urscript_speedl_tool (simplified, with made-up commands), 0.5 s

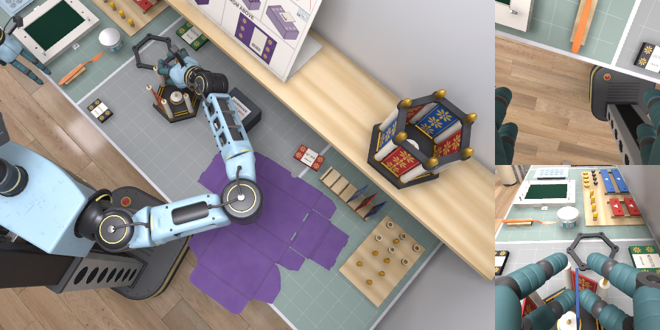R -223 946 576, -60 53 60, 71 0 71, 16, tips 19 -16 131, 19 16 131, -19 7 129, -19 -8 128. L -650 964 579, 0 100 0, 88 0 -47, 112, tips 19 66 131, 19 -66 131, -19 -66 131, -19 66 131. Base. Camera 1154, 0 96 28, 100 0 0

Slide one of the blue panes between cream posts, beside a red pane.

right: speedl(in_tool([-0.039, 0.060, 0.025, 0.00, 0.00, 0.00]), a=5)
right: rq_move(219)
right: set_thumb([0.000, 0.000, 0.000])
right: set_index([0.000, 0.000, 0.000])
right: set_middle([0.000, 0.000, 0.000])
right: set_ring([0.000, 0.000, 0.000])
left: speedl(in_tool([0.000, 0.000, 0.000, 0.00, 0.00, 0.00]), a=5)
left: rq_move(0)
left: set_thumb([0.000, 0.000, 0.000])
left: set_index([0.000, 0.000, 0.000])
left: set_middle([0.000, 0.000, 0.000])
left: set_ring([0.000, 0.000, 0.000])
set_base([0.000, 0.000, 0.000])
